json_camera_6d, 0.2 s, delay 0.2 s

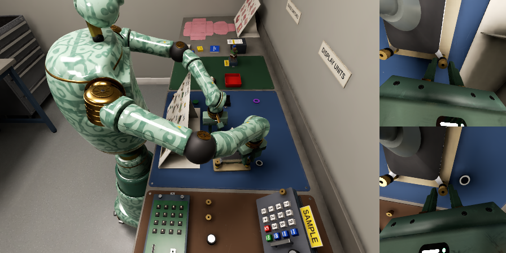R 252 147 942, 5 70 71, 92 -32 24, 28. L 121 30 1064, 5 70 71, -100 0 8, 28. Base. Camera 848, -5 -70 -71
{"right": {"position": [0.252, 0.147, 0.942], "rotation": [-0.397, -0.643, 0.655, 0.917, -0.316, 0.245], "gripper": 0.028}, "left": {"position": [0.121, 0.030, 1.064], "rotation": [-0.057, 0.715, -0.697, -0.997, -0.003, 0.079], "gripper": 0.028}, "base": [0.000, 0.000, 0.000]}

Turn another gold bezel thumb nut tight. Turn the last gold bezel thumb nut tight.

{"right": {"position": [0.252, 0.146, 0.941], "rotation": [-0.824, -0.376, 0.425, 0.565, -0.610, 0.556], "gripper": 0.018}, "left": {"position": [0.120, 0.031, 1.064], "rotation": [0.531, 0.587, -0.611, -0.846, 0.412, -0.340], "gripper": 0.018}, "base": [0.000, 0.000, 0.000]}
